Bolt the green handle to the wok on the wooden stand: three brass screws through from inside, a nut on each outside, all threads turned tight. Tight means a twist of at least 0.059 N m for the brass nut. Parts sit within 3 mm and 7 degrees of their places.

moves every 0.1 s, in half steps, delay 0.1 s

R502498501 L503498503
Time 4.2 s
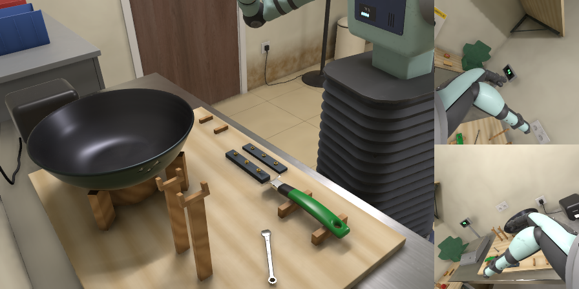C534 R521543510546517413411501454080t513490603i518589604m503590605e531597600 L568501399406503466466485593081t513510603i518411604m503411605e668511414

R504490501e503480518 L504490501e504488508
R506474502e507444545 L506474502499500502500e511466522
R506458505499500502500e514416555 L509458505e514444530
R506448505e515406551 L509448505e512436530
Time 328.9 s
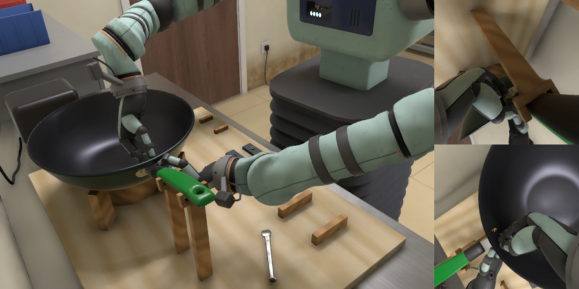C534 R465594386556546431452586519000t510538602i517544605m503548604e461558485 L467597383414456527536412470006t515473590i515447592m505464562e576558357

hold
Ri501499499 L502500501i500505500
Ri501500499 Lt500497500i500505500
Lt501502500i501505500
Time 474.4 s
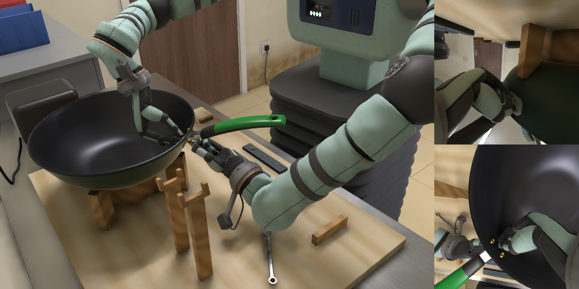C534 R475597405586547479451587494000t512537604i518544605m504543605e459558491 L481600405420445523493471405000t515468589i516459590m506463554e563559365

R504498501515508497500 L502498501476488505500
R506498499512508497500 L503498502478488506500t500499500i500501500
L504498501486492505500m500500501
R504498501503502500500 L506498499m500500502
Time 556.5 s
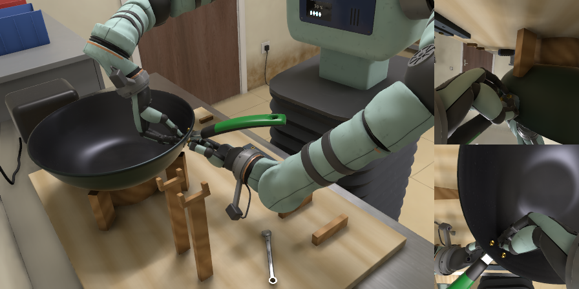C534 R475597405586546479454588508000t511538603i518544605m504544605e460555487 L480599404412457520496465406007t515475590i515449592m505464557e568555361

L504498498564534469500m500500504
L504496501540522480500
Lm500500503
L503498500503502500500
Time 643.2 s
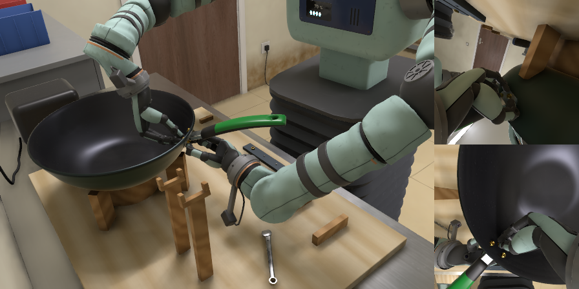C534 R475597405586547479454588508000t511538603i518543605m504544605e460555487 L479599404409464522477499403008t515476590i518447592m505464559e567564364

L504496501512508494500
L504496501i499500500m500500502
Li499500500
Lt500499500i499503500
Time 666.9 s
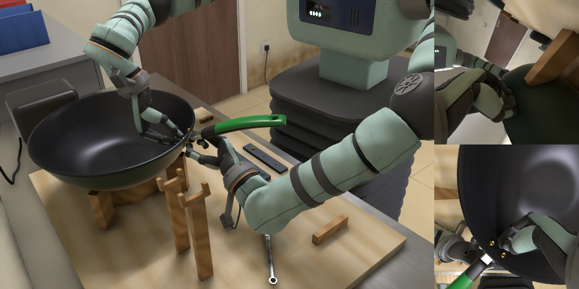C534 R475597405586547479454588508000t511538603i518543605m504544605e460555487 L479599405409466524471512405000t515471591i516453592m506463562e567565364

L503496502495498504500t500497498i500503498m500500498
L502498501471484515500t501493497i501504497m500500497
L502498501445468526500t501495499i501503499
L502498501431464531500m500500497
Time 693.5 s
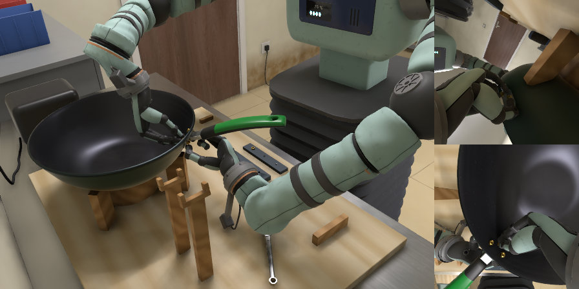C534 R475597405586547479454588508000t511538603i518543605m504544605e460555487 L479599404409466524471512405006t515474590i516447592m506463560e567565365

Li499500500
hold
hold
hold
hold
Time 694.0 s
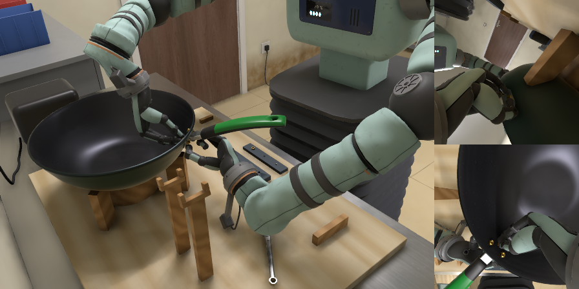C534 R475597405586547479454588508000t511538603i518543605m504544605e460555487 L479599404409466524471512405006t514474590i515447592m506463562e567566365

hold
hold
hold
hold
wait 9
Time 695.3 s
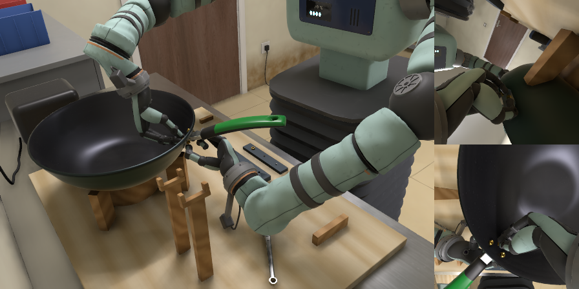C534 R475597405586547479454588508000t511538603i518543605m504544605e460555487 L479599404409466524471512405006t514474590i515447592m506463562e567565365

hold
hold
hold
hold
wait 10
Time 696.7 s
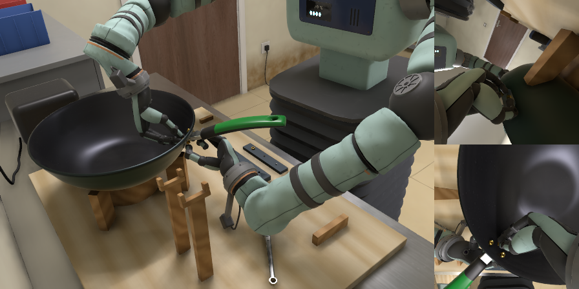C534 R475597405586547479454588508000t511538603i518543605m504544605e460555487 L479599404409466524471512405006t514474590i515447592m506463562e567565365

hold
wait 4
L503496502t500498500i500503500
Lt500496500i500505500
L503496502t500496500
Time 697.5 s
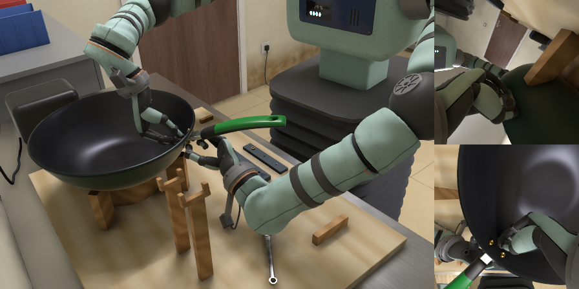C534 R475597405586547479454588508000t511538603i518543605m504544605e460555487 L479599405409466524471512405004t514472590i515449592m506464562e567565365

Lt500497500i501505500
Lt500502500i501505500
L503496502496498502500i501505500
L503498502476488512500t500498498i500503498
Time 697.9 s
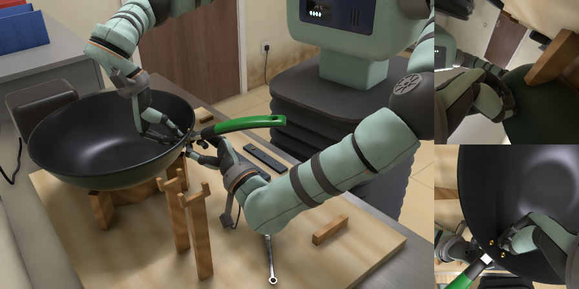C534 R475597405586547479454588508000t511538603i518543605m504544605e460555487 L479599405409466524471512405000t514472591i516454592m506463562e567565365

L502498501456476522500t501493497i501504497m500500498
L502496501446470524500t501494498i500502498
L504498501443470525500t501493498i501504498m500500497
L503498502442472526500i501505497m500500497
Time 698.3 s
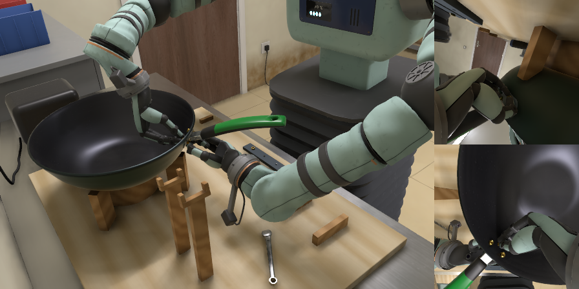C534 R475597405586547479454588508000t511538603i518543605m504544605e460555487 L479599405411460520490476403000t515472590i516454592m506463560e569560362

L503498502445476526500t500492497i501506497
L503496502465486516500i501507496m500500498
Lt500491496
Li501508495
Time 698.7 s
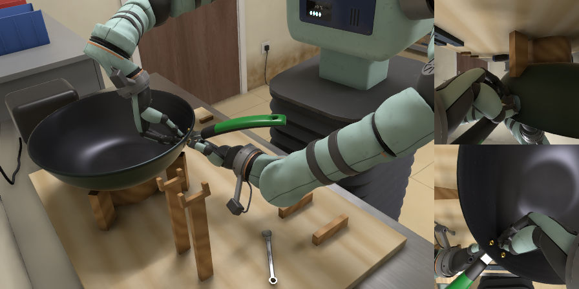C534 R475597405586546479454588508000t510538603i518543605m504544605e460555487 L479600405414454521508447416000t516471591i516454592m506463558e572557359

Lt500490495i502509495
hold
Lt499492496i501507496
L503494500t500498499i501502499
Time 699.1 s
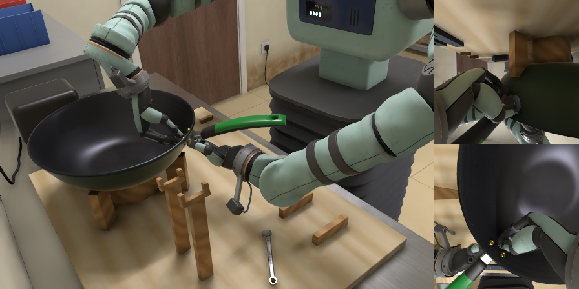C534 R475597405586546479454588508000t510538603i518543605m504544605e460555487 L479600405414453521508447416000t516471591i516454592m506463557e572557359

Lt500501500i500499500
Lt500502500i500498500
L503494500505502496500t499503500i499497500
L503496500527512488500t499504500i499497500
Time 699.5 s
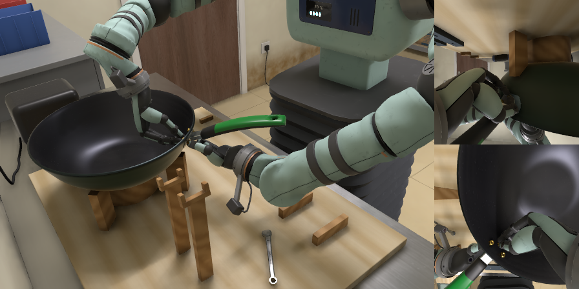C534 R475597405586547479454588508000t511538603i518543605m504544605e460555487 L479599405414454521508448415001t517472590i516453592m506463557e572556359

L503496500547522481500t499505501i499496500
L503496500557526475500
L503496500558528474500t500500501
L504496498555530474500t500499500
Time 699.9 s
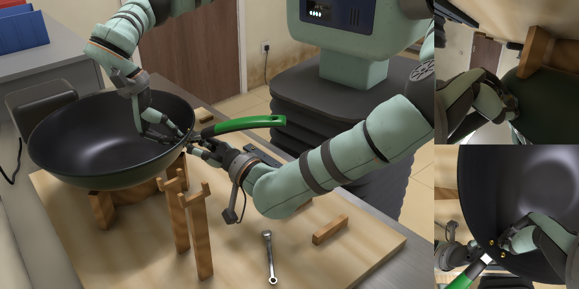C534 R475597405586547479454588508000t511538603i518543605m504544605e460555487 L479599405410460520487481403008t516476591i515449592m506463557e570559361

L503496500550528478500t500498500
L502496501530518487500m500500501
L503496500509506494500i500499500m500500502
hold
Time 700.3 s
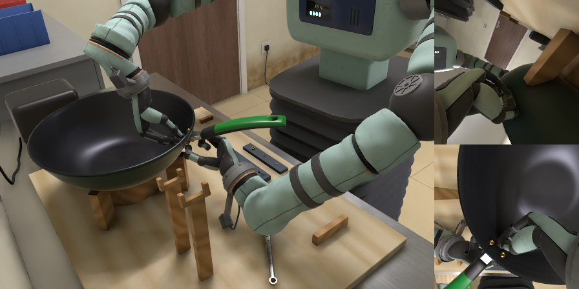C534 R475597405586547479454588508000t511538603i518543605m504544605e460555487 L479599405409466525470512405006t516474591i515448592m506463558e567566365

hold
L503498502t499497500i501504500m500500504
Lt499495500i501506500
L503496502
Li500506500
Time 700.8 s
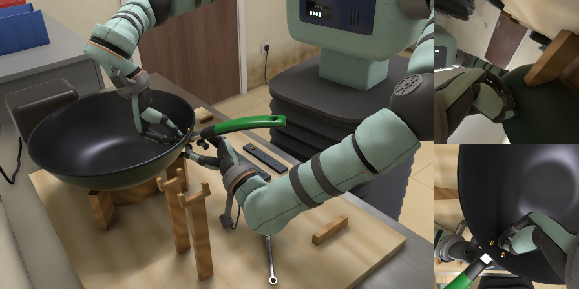C534 R475597405586547479454588508000t511538603i518543605m504544605e460555487 L479599405409467524470512405001t515471591i516452592m506464562e567566365

Lt500502499i501505499
L503496502496498502500t500498498i501504498m500500499
L503496502476486512500t500497498m500500498
L502498501456474522500t500494498i500503498
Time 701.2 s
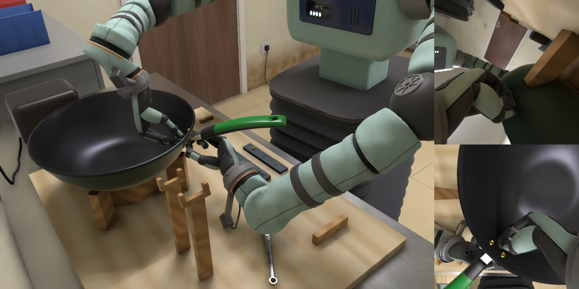C534 R475597405586547479454588508000t511538603i518543605m504544605e460555487 L479599405409466524471511405000t515472590i516455592m506464562e567565364

L502498501447470527500m500500498e504464485
L503498502444472527500t500494498i500504498
L502496501441472525500t500493497i501505497m500500498
L503496502445476523500t499492496i501506496
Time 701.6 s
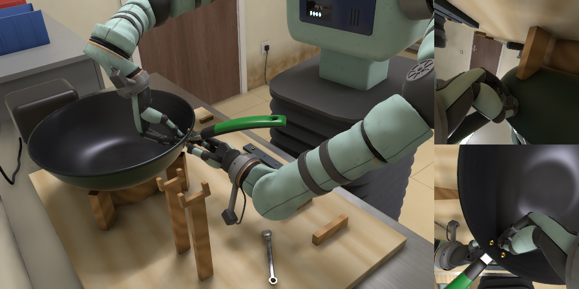C534 R475597405586546479454588508000t511538603i518543605m504544605e460555487 L479600405411458520493471405000t516471591i516455592m506463560e569558361

L503496502466486514500i502507496
Lt498491496
Li501508495m500500499
Lt499490495i500508495
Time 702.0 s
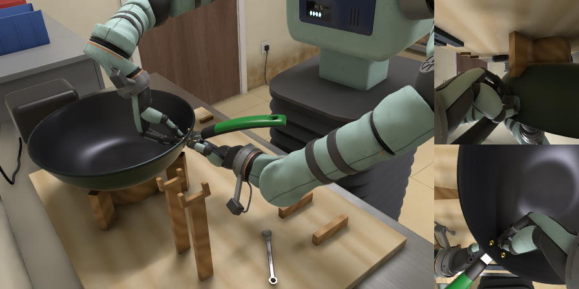C534 R475597405586547479454588508000t510538603i518543605m504544605e460555487 L479600405414454521508447416000t517471591i518455592m506463559e571556359

Li501509494
Lt500492496i502507496
Lt500497499i501503499
L503494500t500501500i500499500
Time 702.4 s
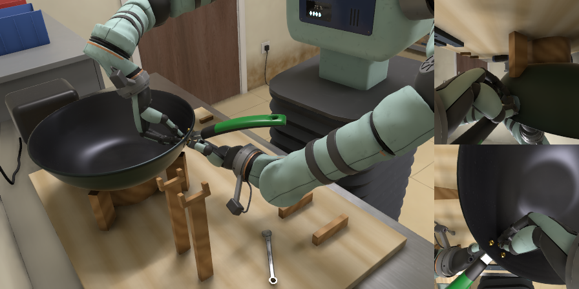C534 R475597405586546479454588508000t510538603i518543605m504544605e460555487 L479600405414454521508447416000t516471591i516454592m506463558e571556359

Lt500502500
L503494500503502500500t500503500i499498500
L503494500524510491500t499504500i499497500
L503494500547520481500t499505500i499495500
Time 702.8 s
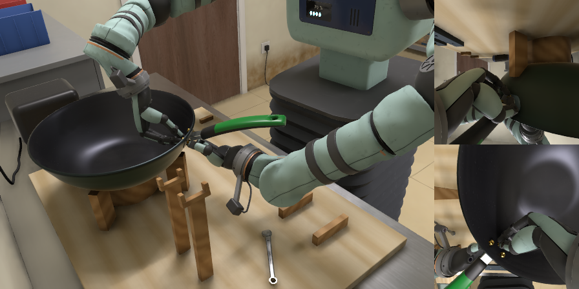C534 R475597405586546479454588508000t511538603i518543605m504544605e460555487 L479599405414454521507448415002t517472591i516453592m506463558e571556359

L503496500555526474500i499495500
L503496500558530474500t500501500i499496500
L503496500557530475500t500499500i499497500
L503496500551528476500t500498500m500500501
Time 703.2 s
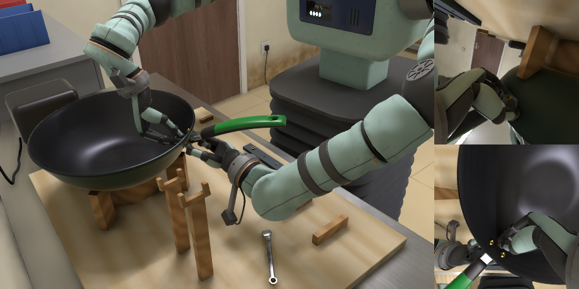C534 R475597405586547479454588508000t511538603i518543605m504544605e460555487 L479599404410461520484485402008t516476591i515448592m506463558e568560362

L504496501532518484500i500499500m500500502
hold
Lt499499500i500501500m500500502
hold
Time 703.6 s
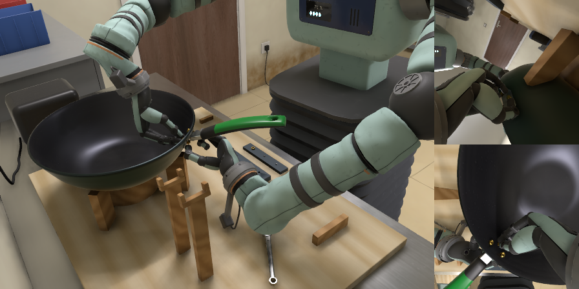C534 R475597405586547479454588508000t511538603i518543605m504544605e460555487 L479599405409467524470512405007t516475591i515447592m506463559e567565365

L503498500496498502500t499498500i500503500m499500503
L503498502475486513500t500496500i501505500
L503496502455474523500i501505500
L503496502465480516500t500497500i501505500
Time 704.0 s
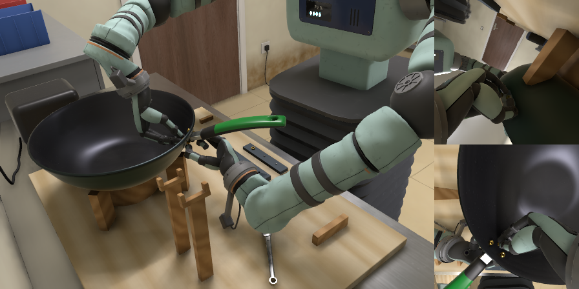C534 R475597405586546479454588508000t511538603i518543605m504544605e460555487 L479599405410463522477498403003t515472591i515450592m505464562e568562363

Lt499503500i500505500
Li500505500
Lt500497498i500504498m500500499
hold
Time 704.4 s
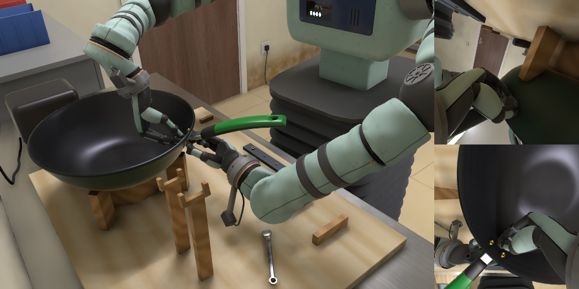C534 R475597405586547479454588508000t511538603i518543605m504544605e460555487 L479599405410461520484486402002t515473591i516455592m505464563e569561362

L503496500496498502500t501494498i501503497m500500498
L503496500479490511500t501494498i501504497m500500498
L502496501460480520500i501505497
L503498502451476521500t500494498i501506497m500500498
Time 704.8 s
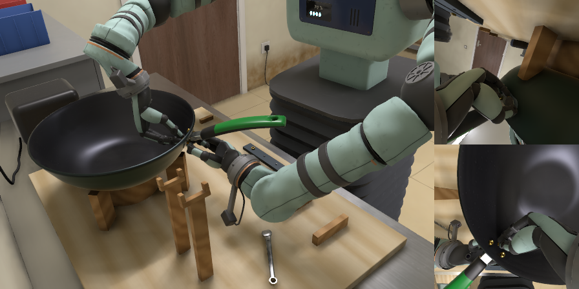C534 R475597405586547479454588508000t511538603i518543605m504544605e460555487 L479599405411460520488479403000t515471590i516455592m505464561e569560361

L503498502449476521500t500493498
L502498501449478521500t499492497i501507496
L502496501451482521500e508490493
L502496501469490511500t499491496i502509495m500500499
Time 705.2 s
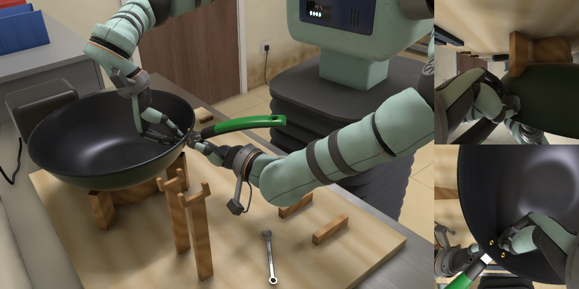C534 R475597405586547479454588508000t511538603i518543605m504544605e460556487 L479600405415453521513441421000t517471591i516455592m505464559e573556358

L502494501489496504500
Lt498490495i502510493
hold
Lt498492496i502509495
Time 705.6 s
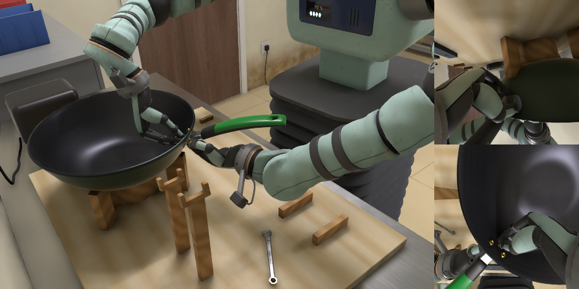C534 R475597405586546479454588508000t510538603i518543605m504544605e460556487 L479600405416452523518434427000t518471591i516454592m505464558e573556358

Lt499497499i500503498
L502492501t500501500i499500500
Lt500502500i500499500
L502494501504502498500t500503500i500498500
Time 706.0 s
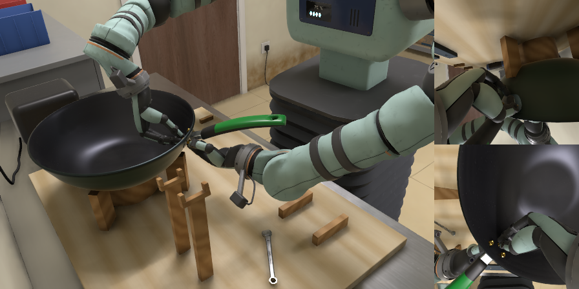C534 R475597405586546479454588508000t510538603i518543605m504544605e460556487 L479600405416452523518434427000t518470590i516454592m505464558e573556358

L502494501530512487500t499504500i499497500
L503494500558524477500t499506501i499495500
L503494500570532471500t499506501i499495501
L502496501573536468500t500502501i499495501
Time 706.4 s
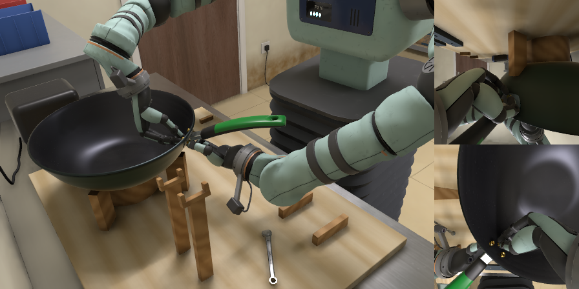C534 R475597405586547479454588508000t511538603i518543605m504544605e460556487 L479599405413454520505452412004t518474590i515452592m505464558e571556359

L503496500571538466500t500499500
L503496500566536470500t500497500
L503496500540522480500
hold
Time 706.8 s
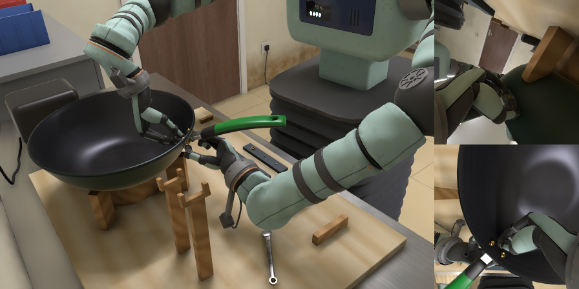C534 R475597405586547479454588508000t511538603i518543605m504544605e460556487 L479599405409466524471509405007t517475591i515447592m505464558e567565364

L503498500503500500500i500501500
hold
hold
Li500499500m500500501
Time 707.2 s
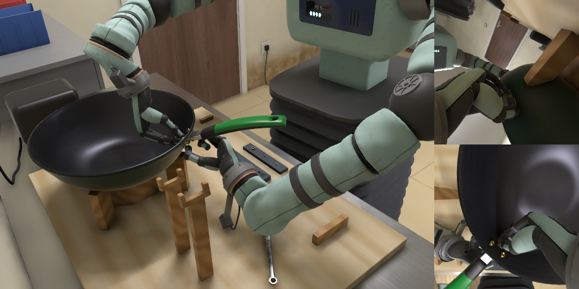C534 R475597405586547479454588508000t511538603i518543605m504544605e460556487 L479599404409466524470512405006t517474591i515447592m505464558e567566365

L504496501499498502500t499502500i500497500m500500502
Rt502499500i500501499m500501499 L507498500492496504500t498502500
R507498500t502493501i500505500m500504500 L510500500485492506500m500500503
R504498501t502490501i500507500m500506500 L513502500479486511500t498501500i500500499
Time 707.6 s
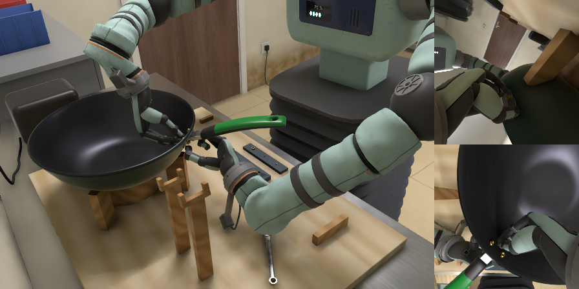C534 R475597405586546479454588508000t511537603i518544605m504545605e460556487 L480600404409466524472508404008t516475591i515445592m505464560e568565364

R499494502t502489502i500506501 L517502498473484515500
R492488504t501490502 L522502497474486521500m500500501
R481486505497498500500t500496500 L528500499476490525500
R471482505490496503500t500499500 L529500502478492526500
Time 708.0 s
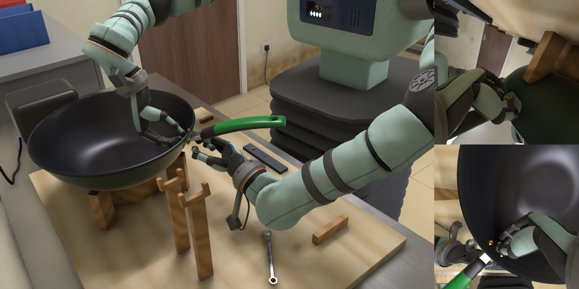C534 R475597405586547479454588508010t513528605i518550605m504550605e460555487 L483600404411459521482489402009t515476591i515445591m505464562e571563361

R469480504484496505500t500501500 L531500509482494524500
R478486503478492506500 L534500528488500509500
R488490499472488507500 L538498549495506494500e503478492
R501494496470488507500 L543496566500512480500
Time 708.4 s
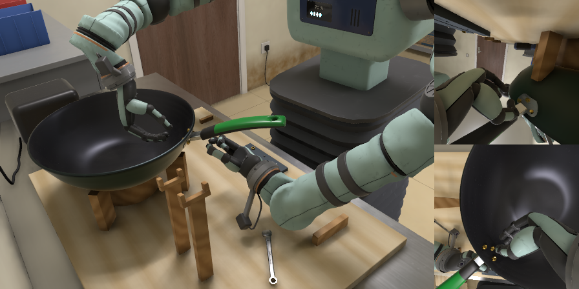C534 R468594406586546477451587495011t513527605i518551605m504551605e459555491 L490601406417450523489474404009t515476591i515445591m505464562e575563359

R506496495468488506500 L547496574505514471500
R505494496468486508500 L550496573506512466500
R504492498470488510500 L548494569507510465500
R506492499470488510500 L545492562510508464500
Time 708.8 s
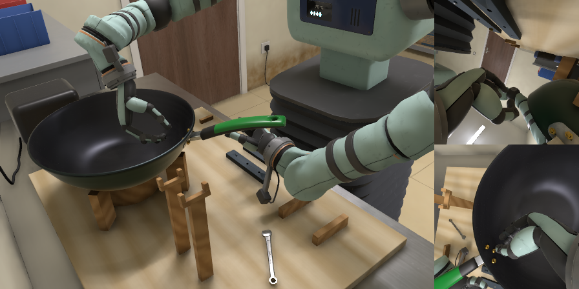C534 R468593404585546475448579467010t513528605i518551605m504551605e459563497 L501601423410469530475481405009t515476591i515445591m505464562e576555357

R507492500468488508500 L540490556512504464500
R509492502470488510500 L534490548514500465500
R512492501473490509500 L525490539514498468500
R513496500477492507500 L518492532516496469500
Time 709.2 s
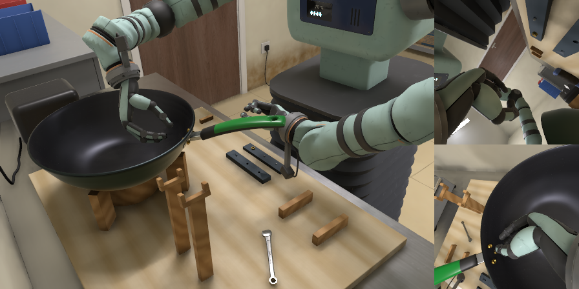C534 R469592404584546473447567448010t513528605i518551605m504551605e460568501 L508600434405489530471496405009t515476591i515445591m505464562e577553356

R514500498484494505500 L513494525517492471500
R514500498492498504500 L507498520517490471500e502510501
R511502499 L505500516517490471500e502510501
L504502511519488472500e507516500
